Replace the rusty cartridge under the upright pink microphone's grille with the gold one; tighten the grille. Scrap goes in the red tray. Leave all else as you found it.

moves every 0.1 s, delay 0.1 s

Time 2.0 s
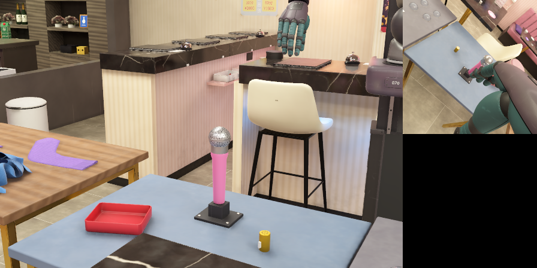C516 R566540603500600500465500406096t515488623i521606624m504606625r487607622l472604602e623437581

hold
B500495500
B500484500
B500468500
B500454500
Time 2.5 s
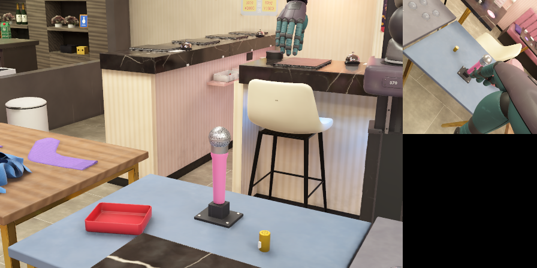C516 R564540604500600500465500406096t515488623i521606624m504606625r487607622l472604602e621437582

B500444500
B500441500
B500443500
B500451500
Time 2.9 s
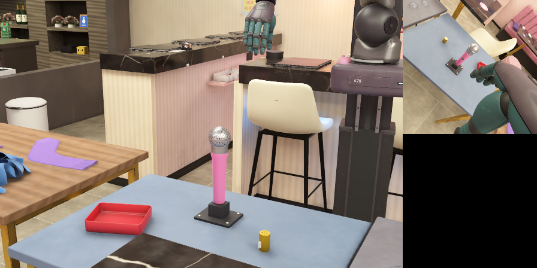C516 R541540612500600500465500406096t515488623i521606624m504606625r487607622l472604602e600437589

B500463501
B500479501
hold
hold
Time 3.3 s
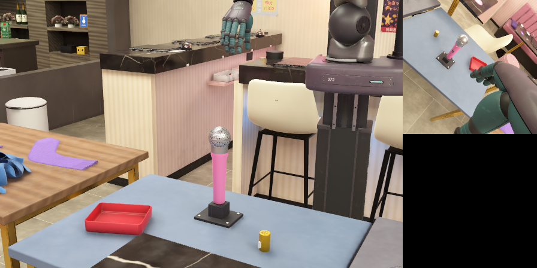C516 R527541617501600500466500406096t515488623i521606624m504606625r487607622l472604602e586437595

hold
hold
hold
hold
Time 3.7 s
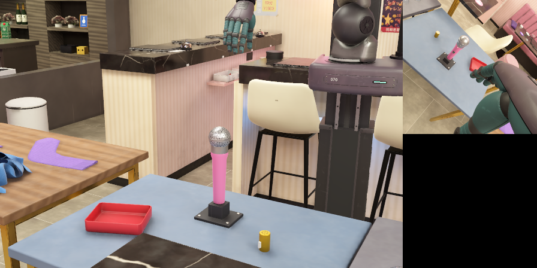C516 R529540616500600500466500406096t515488623i521606624m504606625r487607622l472604602e586437595

hold
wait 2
Rr500499500
Ri501500500m501500500r500482501l500495503
Ri502500500r501452490l503467506
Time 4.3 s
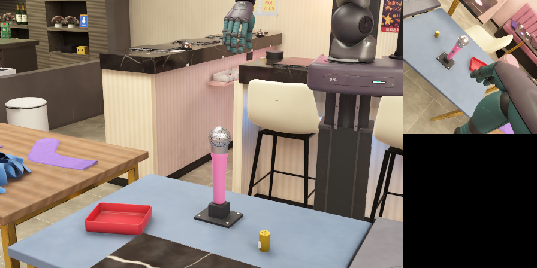C516 R529540617500600500466500406096t515488623i521606624m504606625r487606622l472604602e586437595

Ri502500500m502500500r502438461l507440489
Rr502457449l507443460
Rr501483462l502471455
Rr501498481l500496471
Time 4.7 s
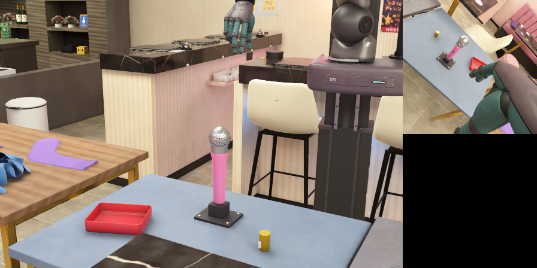C516 R529540617500600500465500406096t515488623i523605624m506606625r489542586l478544591e586437595

Rl500501489
R500500499500501500500t500504501i500494501m500495500r500500495l501500496
R499498493501506500500t500512501i500492501m500488500r500500498
R497496486502513499500i501493501m500488500
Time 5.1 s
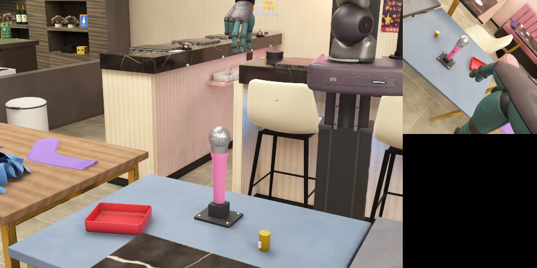C516 R529540616500600500465500406096t515489623i523604625m506605625r490540567l478539561e586437595

R496498476504523498500t500506500i501495500m500495500
R495502469506530496500t500503500i500498500m500498500l500500499
R494505466507534495500t500515501i499492501m500492500r500501498l500500498
R492506467508535494500t500501500i500498500m500499500r500500499l500500499
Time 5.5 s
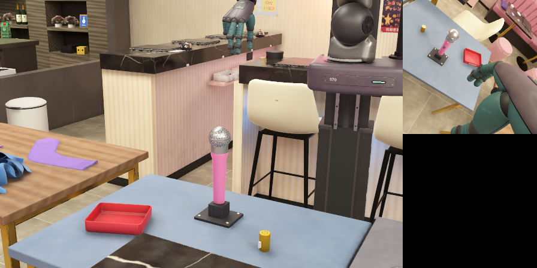C516 R527540610504600504445505417081t515499624i524595625m506595625r490540566l479539560e601435601

R491506470508535493500
R491506472507534492500r500500501l500500501
R491506473506534490500m500501500
R491507474505535488500
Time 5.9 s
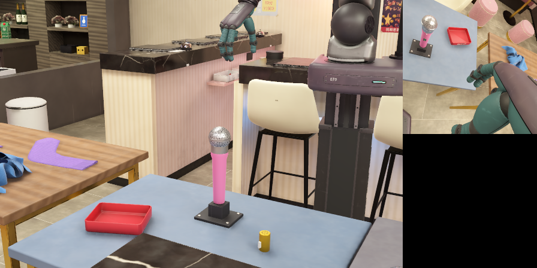C516 R525542599516598510418518446077t515501624i524593626m506593625r490540565l478539559e609435609

R491510472505541484500
R491512470503547481500
R490513468501553480500
R490514468498557480500
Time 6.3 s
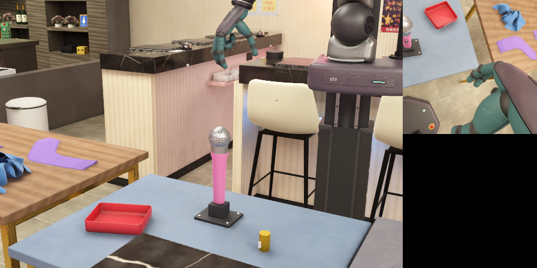C516 R523545590536593503407536489078t515501624i524593626m506593625r490540566l478539560e600435601

R491515468495560483500
R493515468493561486500
R495515467494562492500
R497515466496563496500
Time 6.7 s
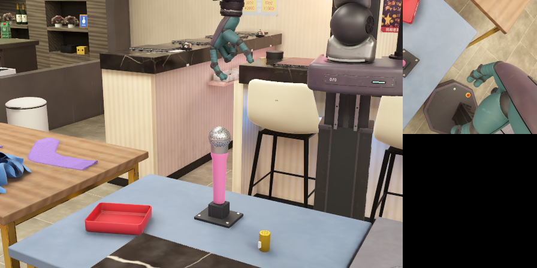C516 R520550577546583469431556546078t515501624i524593626m506593625r490540566l478539560e588438587

R498515465500563500500
R499515463504563501500
R498515461508562501500
R498516459510563500500
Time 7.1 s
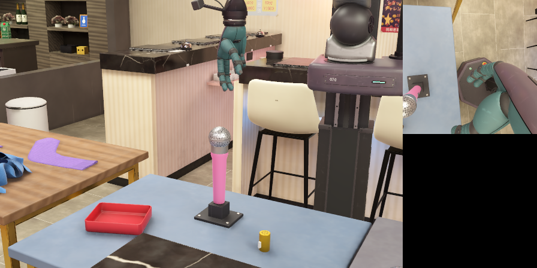C516 R517555563514582444481558579078t515501624i524593626m506593625r490540566l478539560e587441577

R496518456510563499500
R496520454508562497500
R495522454505559497500
R495524456502554498500
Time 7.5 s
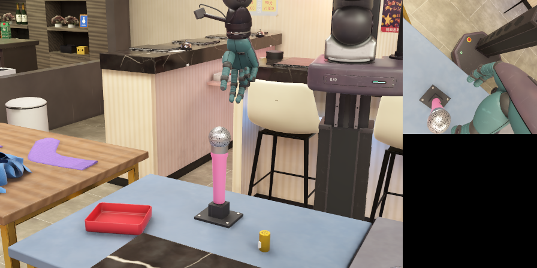C516 R514562549476588458543548576078t515501624i524593626m506593625r490540566l478539560e587451556

R495523465500543500500
R496520475498532501500
R498513487498519501500
R499506495
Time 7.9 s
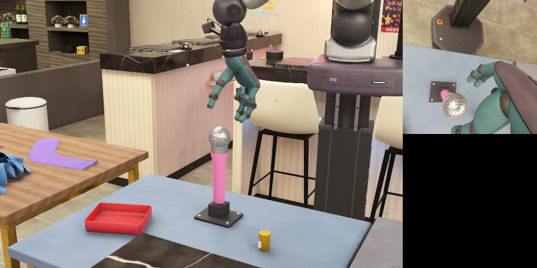C516 R512570536459589479578546543078t515501624i524593626m506593625r490540566l478539560e585462543

hold
hold
hold
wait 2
R501499502
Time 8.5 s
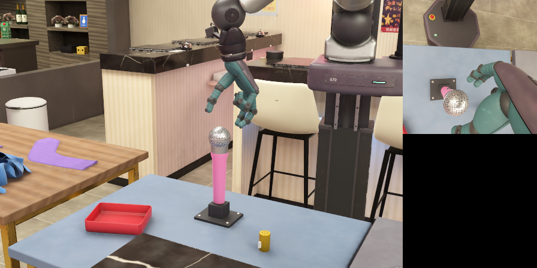C516 R512571534457588481581547536078t515501624i524593626m506593625r490540566l478539560e584464542

hold
R500499502
hold
hold
R500504500t500506500i500496500m500495500
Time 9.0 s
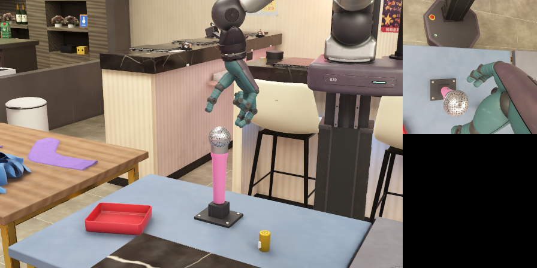C516 R512571535457588481581547536078t515501624i524593626m506593625r490540566l478539560e584463542

R499509499
R497518497t500506500i500496500m500495500
R495523496t500505500i500496500m500495500
R495525496t500505500i500495500m500495500
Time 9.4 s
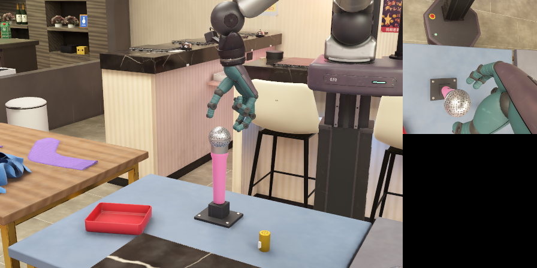C516 R511575534457588481581547536067t515507624i524589625m506588625r490540566l478539560e583465541

R495523498t500505500m500495500
R497517499t500505500i500495500m500495500
R498511500t500504500i500495500m500495500
Rt500504500i500495500m500495500
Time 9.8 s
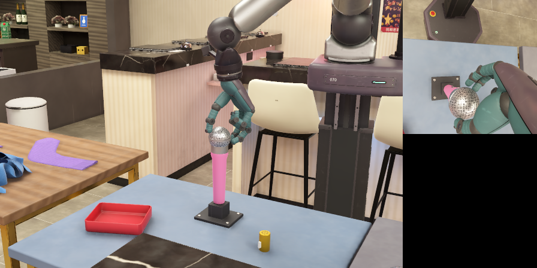C516 R509583533457588481581547536055t515513624i524583626m506582625r490540566l478539560e579470538

Rt500504500i500495500m500495500
Rt500499500i500495500m500495500
Ri500495500m500495500
Rt499500500i500499500m500499500
Rt500514498i499496499m500496498r500500499l501500499
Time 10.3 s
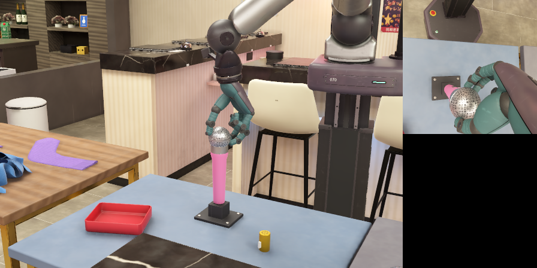C516 R509584532457588481581547536048t515513624i524577626m506576626r490540566l478539560e579471537

R500499501t502527495i499491498m500491497r500500497l501500497
Rt503533492i499485497m500486495
Rm500485495r500500497l501500497
R500500501500499500500t503531492i498483497m500483495r500500497l501501497
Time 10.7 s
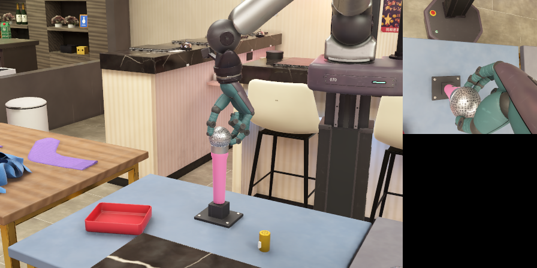C516 R509584532457588481581547536044t515517624i524577625m506576625r490540564l479539557e579471537

R500500502500493500500
R500500503500484500500r500500497l500500498
R499499504500471500500t503532491r500500497l500500498
R497499505500458501500
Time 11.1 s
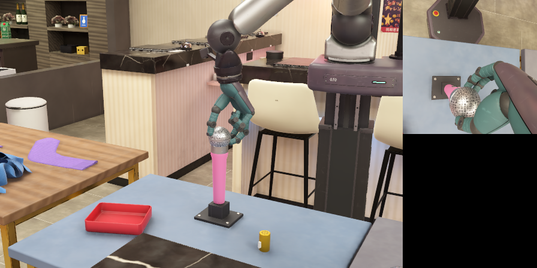C516 R509584532459588478578547542044t516516624i524576625m506575625r490540560l479540554e578471538

R495499506500445501500t498533491m500486495r500501498l500501498
R493499505500435501500
R492499504501429500500
R492500502501427500500t500532491m500485495r499501499l500501499
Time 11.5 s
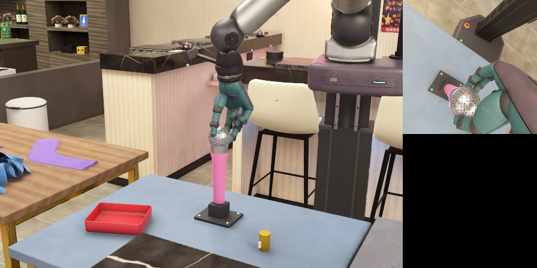C516 R509584533478588458542547578044t517517624i523576625m506575625r490541558l479540552e577467541

R493500500500426500500
R494500498500427500500
R495500497500427500500m500484495r500501499
R496499495500427501500
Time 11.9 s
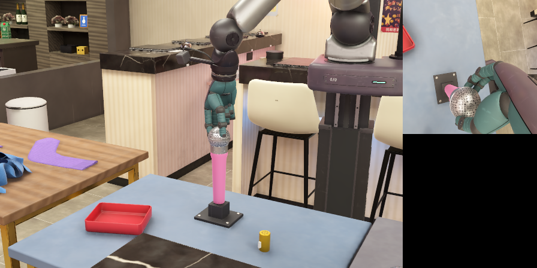C516 R507584533518588456467547582044t515517624i523576625m506575625r490542557l478541551e572463548

R496499495500427500500
R498500494500427500500
R499500494500427500500
R501499494499427500500
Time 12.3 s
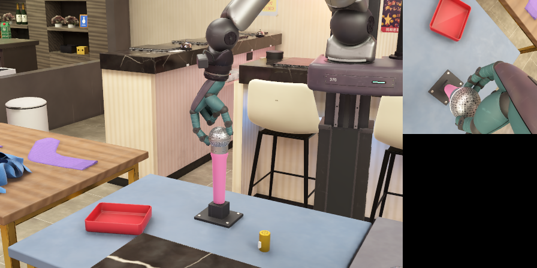C516 R507584532545588487416547527044t515517624i523576625m506575625r490542556l478541551e564460557

R503499494499427500500
R504499495499427500500
R505500495500427500500
R506500497500428500500
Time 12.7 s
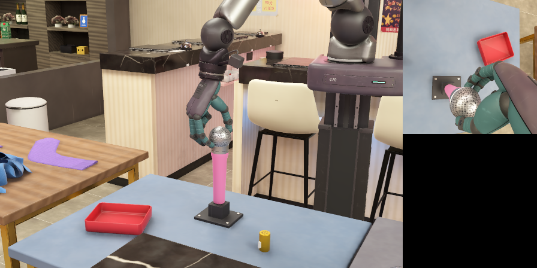C516 R507583531539588526426547452044t515517624i523576625m506575625r490542556l478541551e554459568

R507499498500428500500
R508499500500427499500
R508499501500427499500
R508499503500427499500
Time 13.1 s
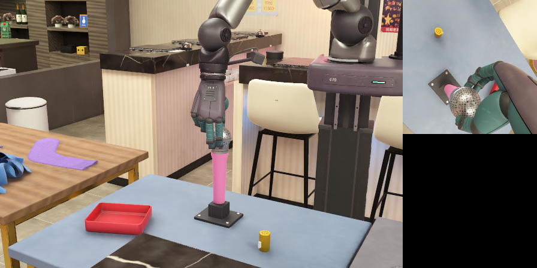C516 R508583531505588547488548413044t515517624i523576625m506575625r490542556l478541551e546462578

R507499504500427500500e479513523
R506499505500427500500e481513521
R505499506500427500500
R504499507500428499500
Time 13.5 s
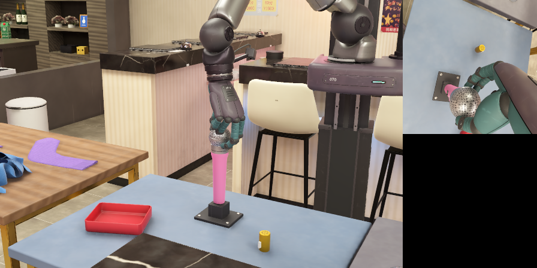C516 R509583531467588535560548436044t515517624i523576625m506575625r490542556l478541551e539466586

R503499508500428500500
R501499508501427500500
R499499508501427500500
R498499507501428500500
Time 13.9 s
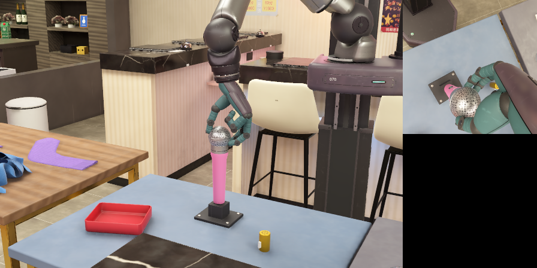C516 R509583532453588497588547505044t515517624i523576625m506575625r490542556l478541551e535469592

R497499506500435500500
R497499505500443500500
R497499503500456500500e495506510
R498499502500469500500
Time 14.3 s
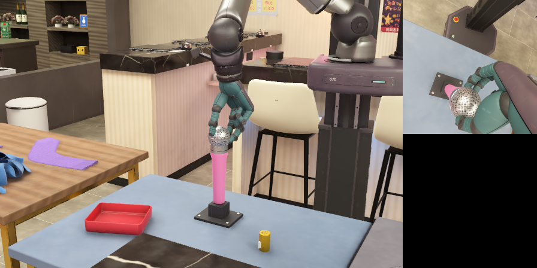C516 R509583533469588464558547567044t515517624i523576625m506575625r490542556l478541551e533471597

R500499501500483500500
R501499501500492501500
hold
hold
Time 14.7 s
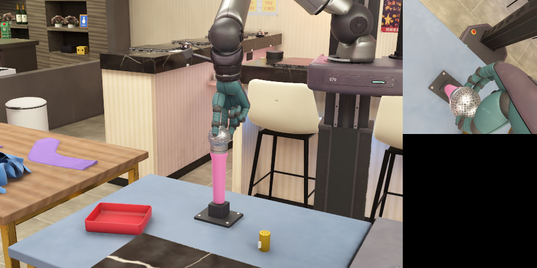C516 R508583533481588457537547580044t515517624i523576625m506575625r490542556l478541551e532473599

hold
hold
hold
Rt503532491r500501499
R501499500
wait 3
R502499501500504500500t501517497i500492499m500492498
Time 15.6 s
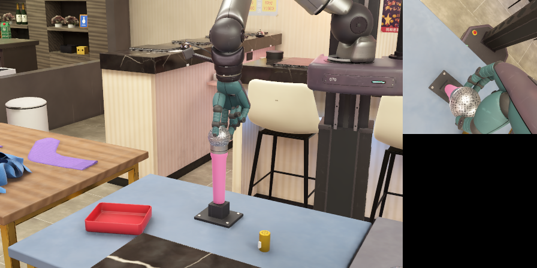C516 R508583533480588458536547581044t515517624i523576625m506575625r490543556l478541551e532472598

R502499501500509500500t499500500i500499500m500499500
R503499500500521500500t500498500i500502500m500502500
R504499499499534500500t500496500i499504500m500504500
R505499497499550500500t501493500i500508500m500508500r500499502l500499501e503497492
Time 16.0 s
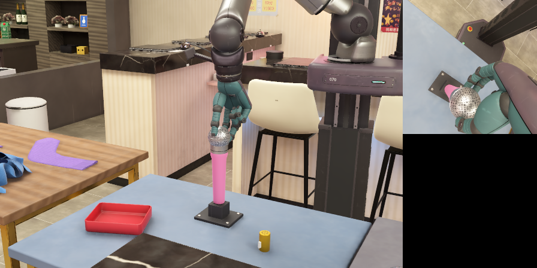C516 R508583533474588461548547574048t514514624i524578626m506577626r490543556l478541551e532472598

R505499496499561500500t501495500r500497503l501497503e504497489
R504499495500568500500t500498500i500502500m500503500r500498506l501498505e505496487
R503499494500570500500t500501500r500499504
R502499494500571500500l500500502
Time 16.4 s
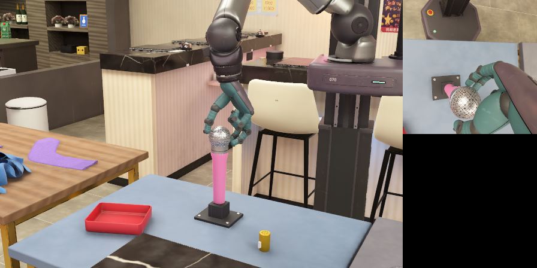C516 R509583532455588488585547524059t515509624i524584626m506583626r490540560l479539555e534471594

R501499494500571500500t500501500r500500502l500501503
R499499495500571500500
R497499495500571500500r500500502l500500503
R496499496499571501500r500500502
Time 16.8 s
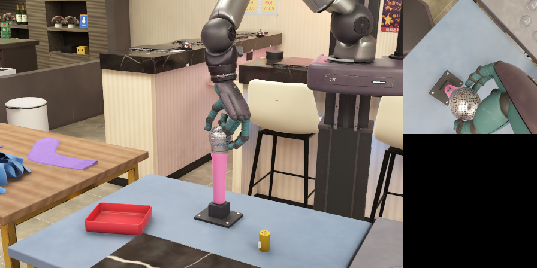C516 R509583531461588526574547452058t515510624i524583626m506583626r490541563l478540558e537468588

R495499497499571501500r500500502
R495499499499571501500r500500502
R494499500500571500500
R494499501500571500500
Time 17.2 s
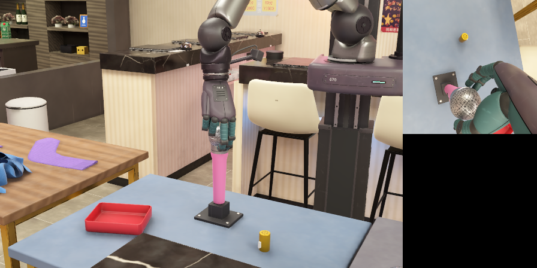C516 R508583531494588547511547413058t515510624i524583626m506583626r490540565l478539559e542464582

R495499502500571500500
R495499503500571501500
R496499505500571501500
R496499506500571501500
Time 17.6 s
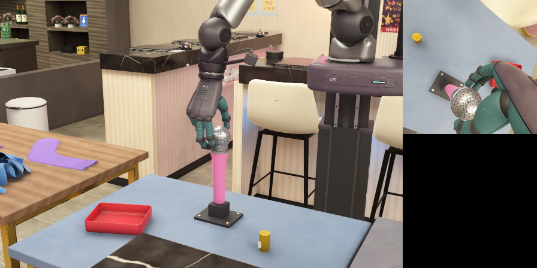C516 R508583531531588536442547434058t515510624i524583626m506583626r490540566l478539559e550460573

R498500507500571500500
R499499507500571501500e526499471
R500499507500571501500e526501472
R502499508500571501500e527504471
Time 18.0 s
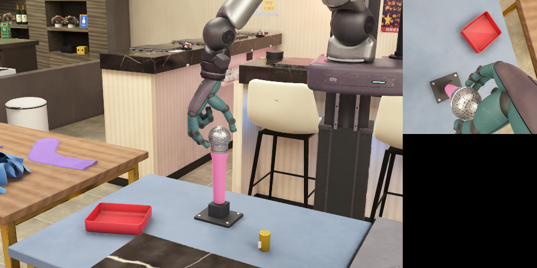C516 R507583532547588500412547501058t515510624i524583626m506583626r490540566l478539559e559459563

R503500507500571500500
R505499506500571500500
R506499505500571500500
R507499504500571500500
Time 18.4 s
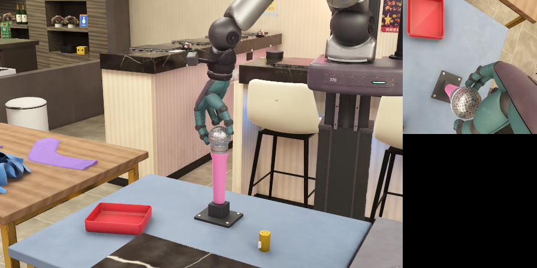C516 R508583533531588464443547567058t515510624i524583626m506583626r490540566l478539559e568460553

R507500503500571500500
R507500502500571500500
R507500500500571500500
R507500499500571500500
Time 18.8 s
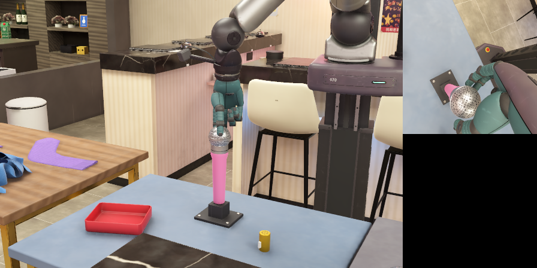C516 R508583533493588454513547587058t515510624i524583626m506583626r490540566l478539559e575464545

R506500498500570500500
R504499497500564500500
R503499497500556500500
R502499497499543500500
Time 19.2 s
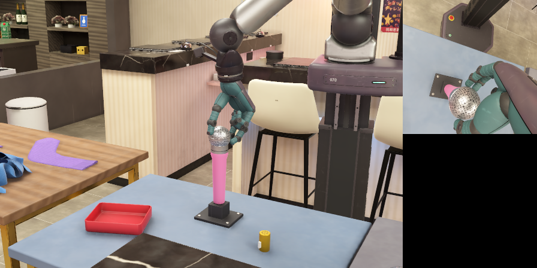C516 R509583532461588474572547551058t515510624i523583626m506583626r490540566l478539559e579469539

R502500499499530500500
R501500500499517500500
hold
hold
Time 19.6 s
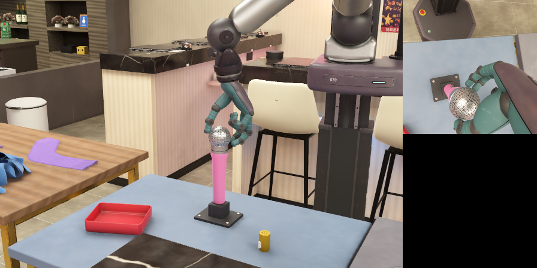C516 R509583532454588488585547522058t515510624i524583626m506583626r490540566l478539559e580472537

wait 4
R500500502
hold
hold
R500499501500499500500t500505500i500496500m500495500
R500499501500497500500
Rt500505500i500496500m500495500
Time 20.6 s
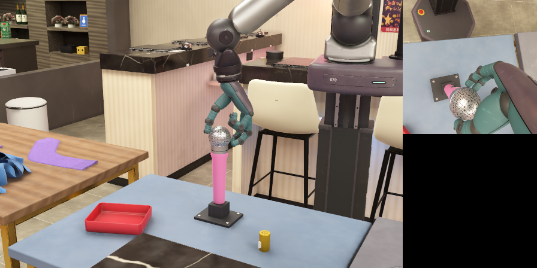C516 R509583532454588488585547522056t515511624i523582626m506582626r490540566l478539559e579472537

R500500502500497500500t500504500i500495500m500495500
R500500502500497500500t500499500i500495500m500494500
R500500502500495500500i500494500m500500499
R500499502500488500500t500505499i500499499m500499499
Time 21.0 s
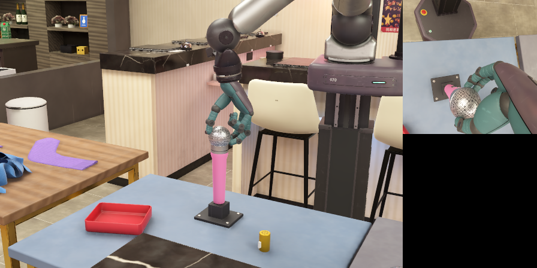C516 R509583533455588486584547525048t515514625i524577626m506576626r490540566l478539559e579471537

R499499503500479500500t501514498i500497499m500497498r500500498l501500498
R498499504500465500500t501520497i499494499m500492498r500500497
R497499505500452500500i499492499m500491498l501501497
R496499505500440500500i499490499m500490498r500500497
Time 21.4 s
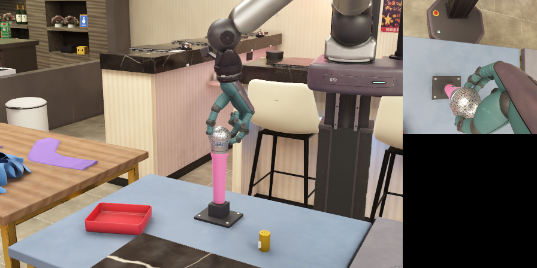C516 R509583533459588477577547543045t516516624i524576625m506576625r490540564l479539558e579470538

R495499504500433500500r500500497l501500498
R494499503500429500500l500500498
R493499502500427500500i499491498r500500497l500500498
R493499500500427500500
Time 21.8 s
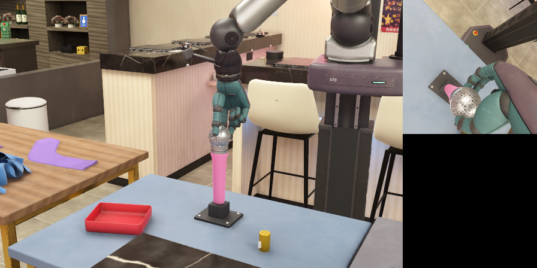C516 R508583533486588455526547584045t516516624i524576626m506576625r490540561l479540555e576466543

R494499498500427500500t500518497r500501497l500501498
R495499497500427500500
R495499496500426501500
R496499495500426501500r499501498l500501498
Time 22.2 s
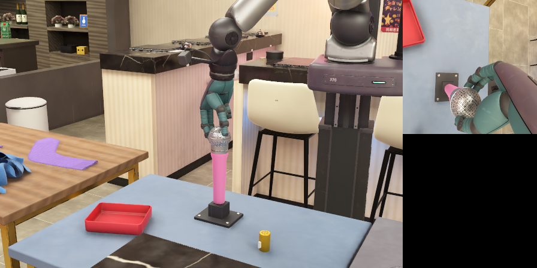C516 R507583533527588461452547574045t516516624i523576625m506576625r490541558l479541553e570462550

R498499495500427500500
R500499494500427500500
R501499494500427500500
R503499494499427500500
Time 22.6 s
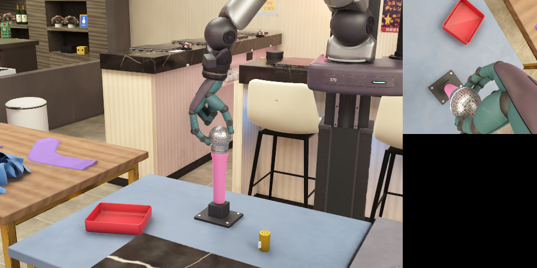C516 R507583532547588496412547510045t516516624i523575625m506576625r490542556l478542551e562459560

R504499495499427500500
R505499496499427500500
R506499497500427500500
R507499498500427500500
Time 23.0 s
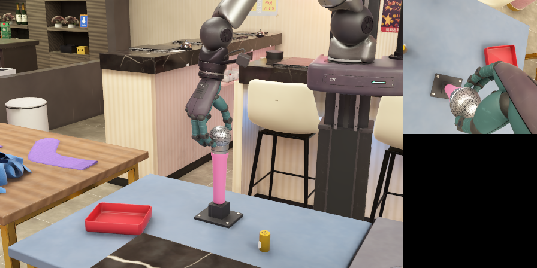C516 R507583531534588534437547439045t516516624i523575625m506576625r490542556l478542551e553459571

R508499499500427499500
R508499501500427499500
R508499503500427499500
R507499504499427499500
